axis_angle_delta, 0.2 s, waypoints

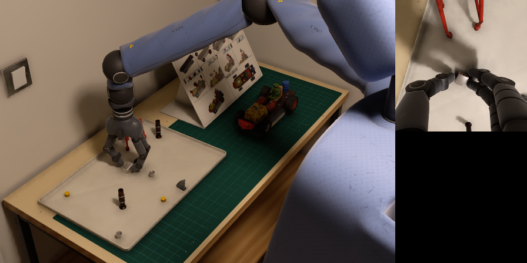R 909 -22 31, 1 0 -100, -76 -65 -1, 27, tips 0 -25 177, 15 24 178, -15 24 177. Base. Camera -299 648 1151, 63 -50 -59, -62 -78 -1

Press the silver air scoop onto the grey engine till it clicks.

position: 0.0 0.0 0.0; gripper: 1.8; thumb: 0.0 0.5 0.0; index: 0.0 -0.5 0.0; middle: 0.0 -0.4 0.1
base: 0.0 0.0 0.0
